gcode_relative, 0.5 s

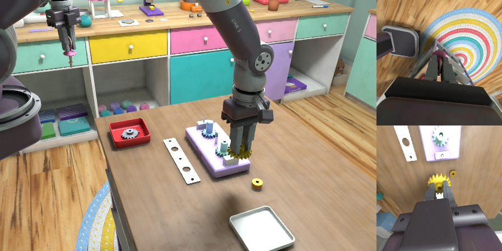R 465 -422 135, -1 0 -100, 89 -45 0, 21. L 493 262 212, 0 0 -100, 100 0 0, 14. Base. Camera -119 -693 594, 68 50 -54, 61 -80 3

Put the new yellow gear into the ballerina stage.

T1 G91 G1 X68.1 Y88.3 Z-4.5 A-0.2 B0.3 C3.5 S0.4
T2 G91 G1 X0.3 Y0.2 Z-0.2 A0.0 B0.0 C0.0 S8.6
